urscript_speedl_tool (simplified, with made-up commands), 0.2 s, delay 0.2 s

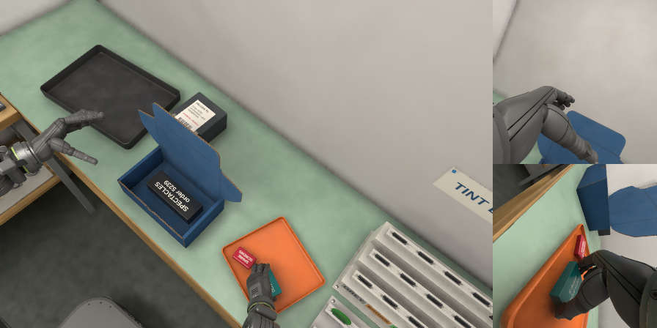R 126 962 173, 51 82 26, -46 0 89, 69, tips 13 0 105, 17 84 106, 3 79 105, -11 77 102, -23 79 90. L -268 618 401, 96 28 7, -2 28 -96, 81, tips 13 10 103, 18 -89 104, 3 -89 105, -11 -90 102, -24 -88 86. Base. Camera 981, 7 87 49, 100 -7 0

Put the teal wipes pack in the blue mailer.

right: speedl(in_tool([-0.032, 0.030, -0.069, -0.01, 0.00, -0.02]), a=5)
right: rq_move(87)
right: set_thumb([0.000, 0.000, 0.000])
right: set_index([0.000, 0.000, 0.000])
right: set_middle([0.000, -0.006, 0.000])
right: set_ring([0.000, 0.000, 0.000])
right: set_little([0.000, 0.000, 0.000])
left: speedl(in_tool([0.000, 0.000, 0.000, 0.00, 0.00, 0.00]), a=5)
left: rq_move(0)
left: set_thumb([0.000, 0.000, 0.000])
left: set_index([0.000, 0.000, 0.000])
left: set_middle([0.000, 0.000, 0.000])
left: set_ring([0.000, 0.000, 0.000])
left: set_little([0.000, 0.000, 0.000])
set_base([0.000, 0.000, 0.00])
